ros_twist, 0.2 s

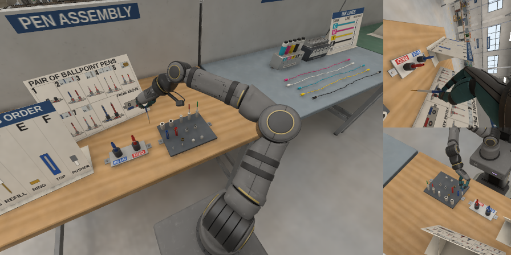R 529 73 198, 51 8 -85, 1 100 9, 0, tips 13 31 104, 13 47 105, 5 37 59. Base. Camera 10 124 614, 60 -29 -74, -44 -90 0

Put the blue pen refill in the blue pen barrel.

twist: {linear: {x: -0.038, y: 0.216, z: 0.029}, angular: {x: 0.00, y: 0.00, z: 0.00}}
gripper: {position: 0.000}
thumb: {thumb_x: -0.001, thumb_y: -0.002, thumb_z: 0.006}
index: {index_x: 0.000, index_y: 0.002, index_z: 0.006}
middle: {middle_x: 0.000, middle_y: 0.000, middle_z: 0.000}
cmd_vel: {linear: {x: 0.000, y: 0.000}, angular: {z: 0.00}}
